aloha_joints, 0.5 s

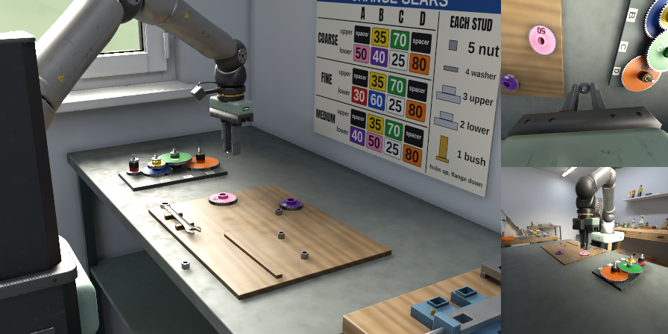R joints 55 49 -9 71 8 61 14, 356 -559 96, 0 0 -100, 98 18 0, 22. Torso joints 512. Base. Camera -875 54 506, 84 -45 -32, -48 -88 -1
[0.967, 0.859, -0.158, 1.233, 0.140, 1.064, 0.250, 0.20, 0.512, 0.000, 0.000, 0.000]

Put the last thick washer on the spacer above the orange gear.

[0.830, 1.034, -0.156, 0.898, 0.148, 1.219, 0.428, 0.00, 0.512, 0.000, 0.000, 0.000]
